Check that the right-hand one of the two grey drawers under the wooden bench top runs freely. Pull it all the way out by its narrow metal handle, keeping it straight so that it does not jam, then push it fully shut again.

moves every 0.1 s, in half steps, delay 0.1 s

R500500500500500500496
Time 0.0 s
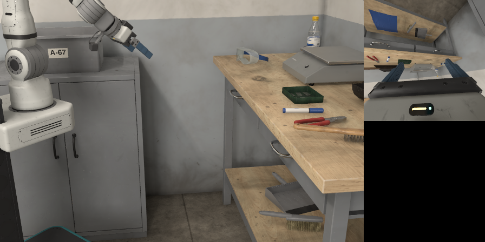C520 R465571625559567545442496581110e361478629

R506506496498498498500
R515516489494498496486
R533536476486496493500
R552556465477492487475
R566568457473490483500
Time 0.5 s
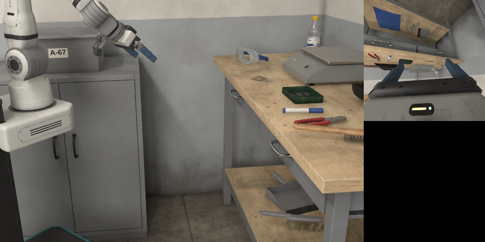C520 R472579621561568541439508579106e371478624

R570572452471488483468
R570572452471488483500
R572572454471490481475
R572570456469490482500
R572568456469490482482
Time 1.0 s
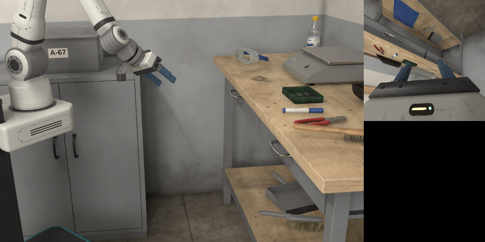C520 R491598609568567530435537566063e398485613

R574568456471490481500
R574568456471490481487
R576566458471488481500
R576564460471488481490
R578564462471490481500
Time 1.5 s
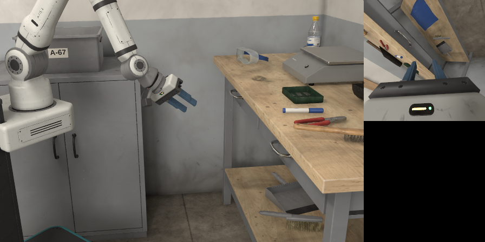C520 R511616598576561521437563546033e422500603

R580564464469490482500
R582562466469490482500
R584560466471490481500
R587556470471488481500
R589554474471488481500
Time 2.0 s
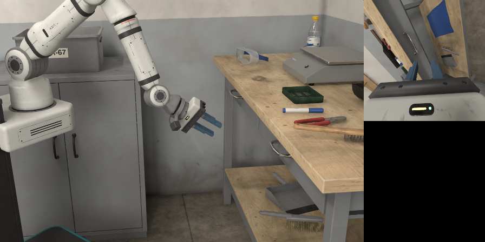C520 R533633589584553514445581520033e440521597

R593550477471490481500
R597544483471490481500
R582532492475492483500
R556518499483494489500
R530504500492496492500
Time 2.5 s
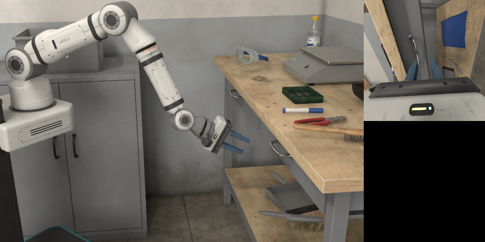C520 R554644586589543511457590496033e452541596

R514498499
R504498500
hold
hold
R518502503
R549504510
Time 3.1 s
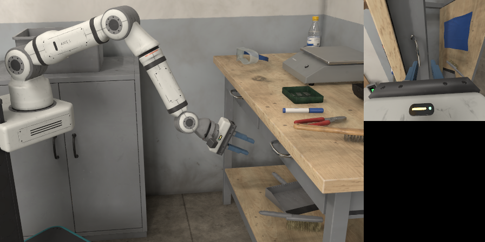C520 R556643586590542511458591495033e452542596

R579510514
R597516517
R585520514
R559516509500502500467
R532510502
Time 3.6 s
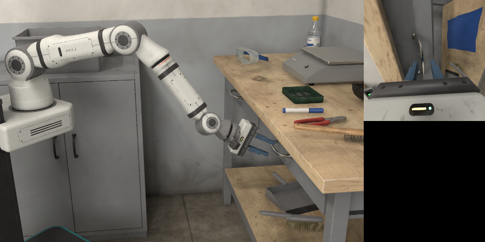C520 R576647590590542511458591495033e459559601

R518506501
R510504501
hold
hold
hold
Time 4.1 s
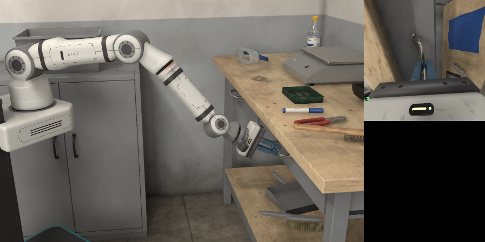C520 R580648590590542510458591496012e460562602

hold
R488500499
R474500497
R446500495
R415500490
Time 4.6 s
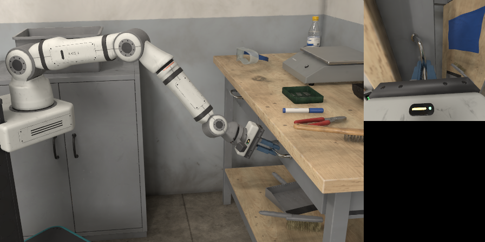C520 R576648590590542510459591496011e459558601

R391500489
R389500488
R391500489
R391500489
R389500490
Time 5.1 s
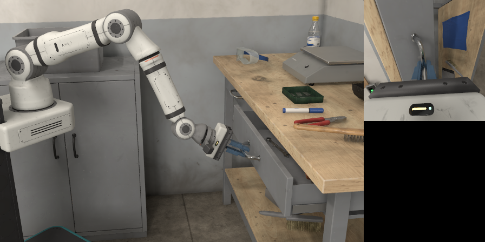C520 R550649587590542510459591497011e453545596

R389498490
R389498490
R389498490
R387498490
R387498490
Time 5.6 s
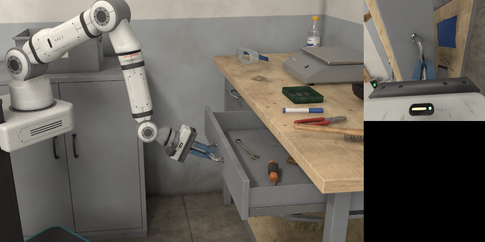C520 R518649583590542511458591497011e444534587

R387498490
R389498490
R393498491
R401498491
R414498492
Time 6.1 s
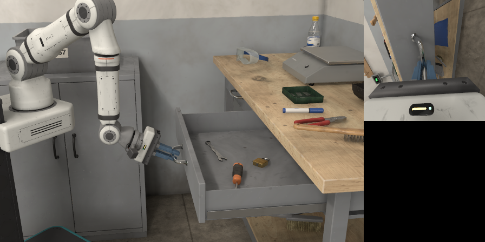C520 R491649580590542511458591496011e435531575

R426498494
R440498497
R452498498
R468498500
R480498501
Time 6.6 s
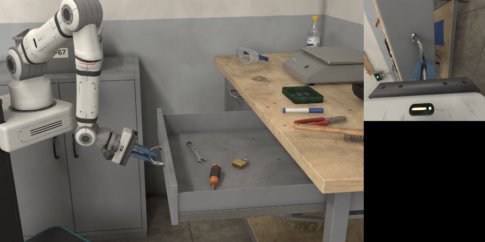C520 R477649578590542510459591497011e429532567

R484498501
hold
hold
R496498502
R512498503
R542498508
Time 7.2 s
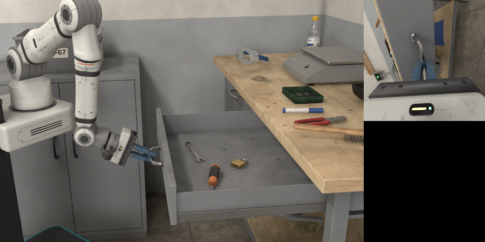C520 R477649578590542511458591497011e429532567

R577498510
R601498513496498500500
R611498512
R613498514
R615498512
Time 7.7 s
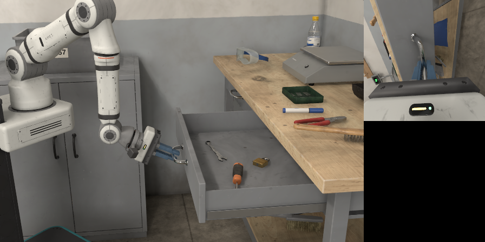C520 R502649581590542510458591497011e439532580

R613498512
R613498512
R613500512
R613500512
R613500512
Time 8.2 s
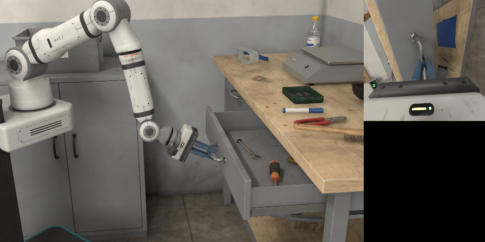C520 R531649585590542510458591497011e448537591

R613500512
R613500510
R611500510
R607500511
R599500509
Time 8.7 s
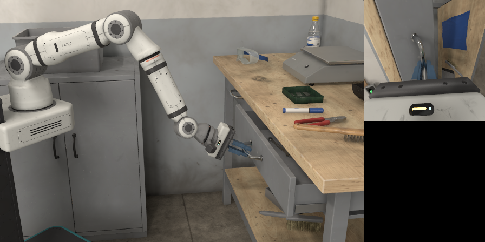C520 R561648588590543510458591497011e455549598

R584500508
R572500506
R558500505
R544500504
R530500500
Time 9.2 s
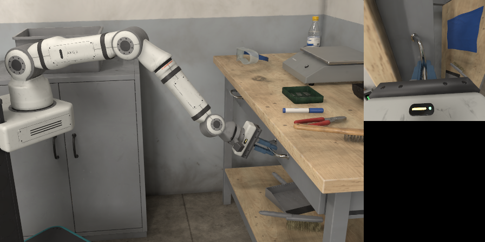C520 R579648590590542510458591496011e459561601

R516500499
R510500499
hold
hold
R510500499498500498513
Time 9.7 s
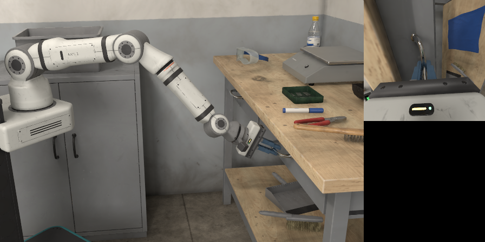C520 R580648590590543511458590496011e460562602

hold
hold
hold
hold
hold
